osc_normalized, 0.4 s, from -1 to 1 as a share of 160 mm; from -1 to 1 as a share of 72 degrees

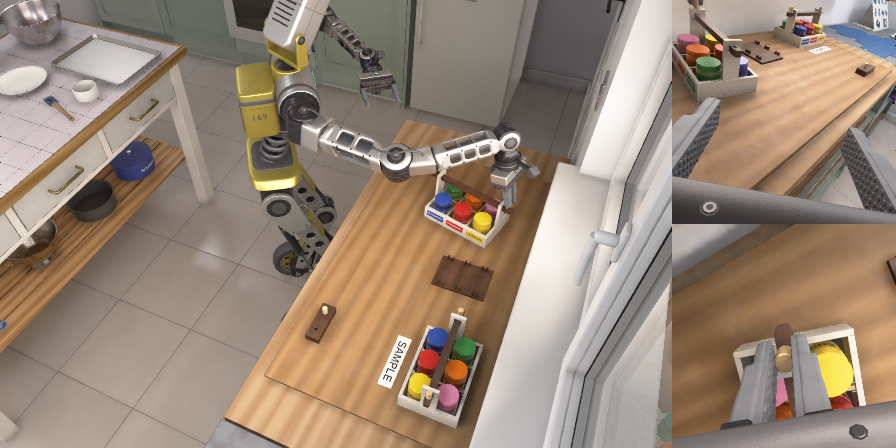R 590 -478 165, 16 -18 -97, -76 -65 0, 12. L 335 7 204, 2 -98 -18, -100 -2 0, 90. Base. Camera -39 -1521 1328, 8 67 -74, 98 -17 -4

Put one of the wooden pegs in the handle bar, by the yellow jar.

[-0.009, 0.008, -0.091, 0.000, 0.000, 0.000, 1.00, 0.000, 0.000, 0.000, 0.000, 0.000, 0.000, -0.64, 0.000, 0.000, 0.000]
